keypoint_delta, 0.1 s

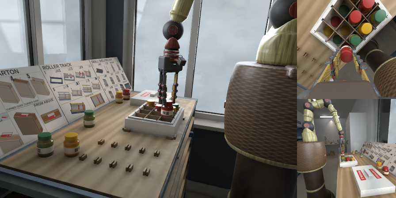R 95 228 879, 1 100 0, 89 -1 46, 39. Base. Camera 395, 1 26 97, 100 -6 0

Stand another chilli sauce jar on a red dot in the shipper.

R498511500508500504491500495 B500500500
